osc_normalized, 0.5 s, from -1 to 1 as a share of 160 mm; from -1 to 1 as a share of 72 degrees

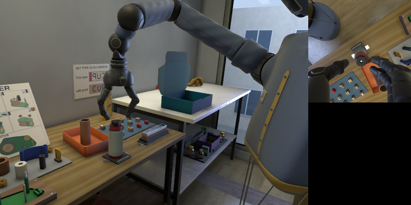R 694 -1 187, 1 0 -100, 90 43 1, 60, tips 0 -42 177, 15 41 178, -15 41 179. Camera 460 765 438, 12 -96 -25, -99 -14 5

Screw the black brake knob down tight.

[-0.251, -0.095, 0.427, 0.021, -0.196, 0.095, 0.21, 0.000, 0.000, 0.000, 0.000, 0.000, 0.000, 0.000, 0.000, 0.000]
